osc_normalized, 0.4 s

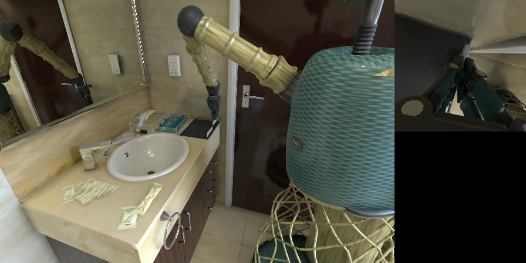R 284 -747 79, -13 -21 -97, -85 52 0, 3. Base. Camera 633 553 634, -15 -88 -45, -98 18 -4

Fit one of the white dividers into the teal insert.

[0.354, -0.187, 0.210, -0.043, -0.015, 0.487, 1.00, 0.000, 0.000, 0.000]
